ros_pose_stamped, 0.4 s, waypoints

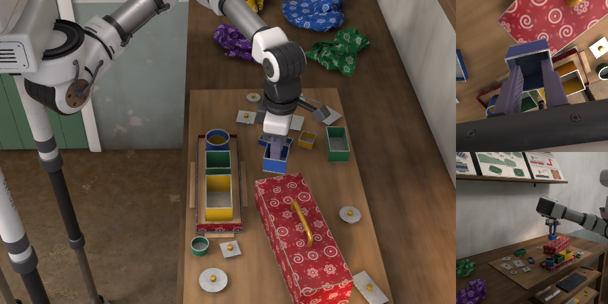R 678 -59 188, 0 0 -100, -25 -97 0, 24. Base. Camera 553 -949 1037, 2 72 -69, 100 -2 0
pose: {position: {x: 0.6776, y: -0.0592, z: 0.1878}, orientation: {x: -0.992, y: 0.128, z: 0.000, w: 0.001}}
gripper: {position: 0.0238}
base: {forward: 0.0000, left: 0.0000, turn_left: 0.000}

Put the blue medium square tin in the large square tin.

pose: {position: {x: 0.5904, y: 0.0059, z: 0.1697}, orientation: {x: -0.999, y: 0.046, z: 0.004, w: -0.002}}
gripper: {position: 0.0264}
base: {forward: -0.0003, left: 0.0004, turn_left: 0.000}
